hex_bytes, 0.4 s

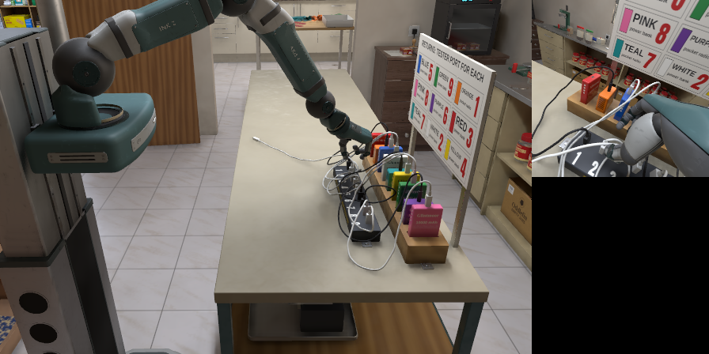R 252 533 1181, 1 93 37, 100 0 -3, 19, tips 15 23 124, 15 70 125, 6 44 75. Base. Camera 639, -1 45 89, 100 1 0

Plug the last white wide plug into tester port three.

84F7F87E37FD80E7F2CD77FF8107FF8047F0802800800800800800800
